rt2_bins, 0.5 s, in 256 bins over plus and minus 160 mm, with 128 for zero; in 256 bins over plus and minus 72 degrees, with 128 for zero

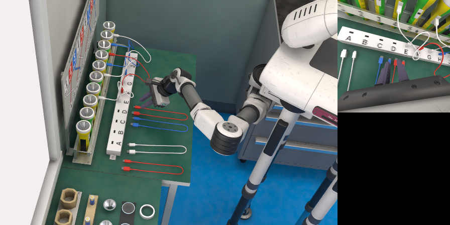R 649 191 886, 55 22 -81, 72 -62 32, 19. Base. Camera 24 1297 2285, 28 -60 -75, -84 -53 12

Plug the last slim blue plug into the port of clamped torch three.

0 124 129 81 152 146 98 211 128 128 128
